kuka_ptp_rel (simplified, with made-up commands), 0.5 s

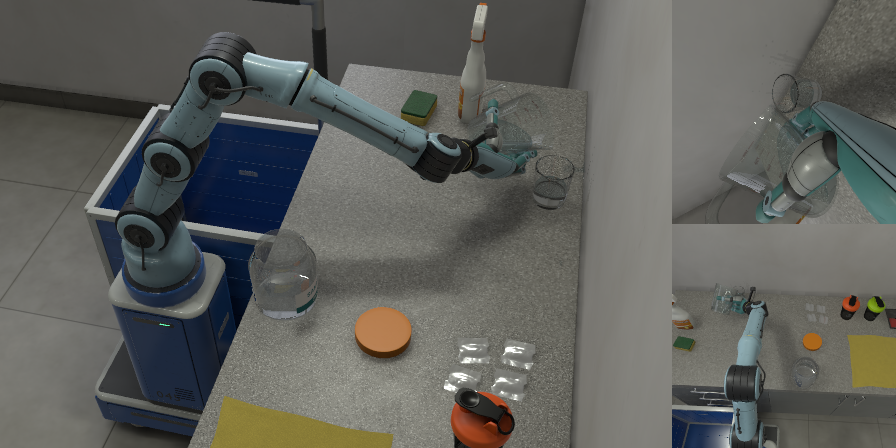R joints -91 25 -2 93 77 48 32, 30 776 1045, -98 17 3, 9 64 -76, 114, tips 18 -15 146, 25 127 147, 5 115 149, -15 114 145, -33 114 127. Camera 1440 775 2123, -69 -19 -70, -24 97 -3

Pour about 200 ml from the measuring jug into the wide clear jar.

GRIP(103.1)
